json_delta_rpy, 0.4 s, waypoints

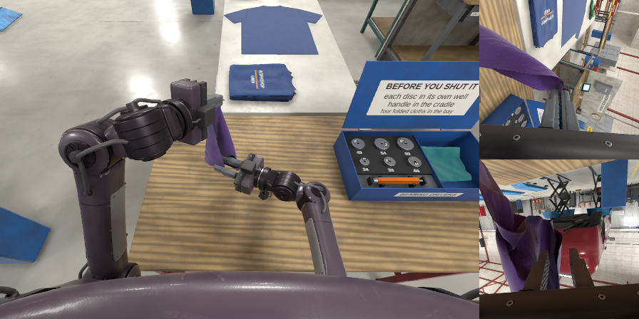R 489 57 181, 42 90 -10, -90 43 0, 26. L 506 51 415, 81 -43 -41, 42 -7 90, 2. Base. Head 0 56. Camera 126 0 748, 56 0 -83, 0 -100 0

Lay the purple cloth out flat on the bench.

{"right": {"position": {"x": 1.6, "y": 4.3, "z": -0.1}, "rotation": {"roll": 0.0, "pitch": 0.1, "yaw": 0.0}}, "left": {"position": {"x": 0.0, "y": 0.3, "z": 0.1}, "grip": 0.03}, "base": {"forward": 0.0, "left": 0.1, "turn_left": 0.0}}
